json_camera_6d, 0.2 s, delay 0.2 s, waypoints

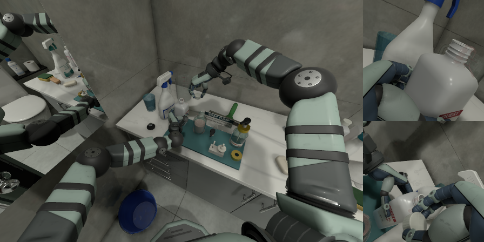R 74 -119 629, 0 67 75, -100 -7 7, 22, tips 13 20 104, 20 54 106, 6 56 105, -9 36 47. L -2 -47 731, 57 -40 72, 80 46 -38, 58, tips 15 -5 104, 18 -76 105, 3 -76 105, -10 -75 102. Base. Head -12 48. Camera 607, 0 -67 -75
{"right": {"position": [0.074, -0.119, 0.629], "rotation": [-0.094, 0.743, -0.662, -0.996, -0.067, 0.066], "gripper": 0.022, "thumb": [0.013, 0.020, 0.104], "index": [0.020, 0.054, 0.106], "middle": [0.006, 0.056, 0.105], "ring": [-0.009, 0.036, 0.047]}, "left": {"position": [-0.002, -0.047, 0.731], "rotation": [0.181, -0.791, -0.584, 0.802, 0.463, -0.377], "gripper": 0.058, "thumb": [0.015, -0.005, 0.104], "index": [0.018, -0.076, 0.105], "middle": [0.003, -0.076, 0.105], "ring": [-0.010, -0.075, 0.102]}, "base": [0.000, 0.000, 0.000], "head": [-0.208, 0.839]}

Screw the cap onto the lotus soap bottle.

{"right": {"position": [0.002, -0.136, 0.635], "rotation": [0.083, 0.745, -0.661, -0.997, 0.063, -0.055], "gripper": 0.007, "thumb": [0.013, 0.038, 0.099], "index": [0.019, 0.048, 0.103], "middle": [0.005, 0.045, 0.100], "ring": [-0.009, 0.036, 0.047]}, "left": {"position": [-0.002, -0.045, 0.733], "rotation": [0.183, -0.794, -0.579, 0.802, 0.462, -0.380], "gripper": 0.044, "thumb": [0.015, -0.034, 0.100], "index": [0.017, -0.060, 0.104], "middle": [0.003, -0.066, 0.104], "ring": [-0.011, -0.072, 0.102]}, "base": [0.000, 0.000, 0.000], "head": [-0.196, 0.830]}
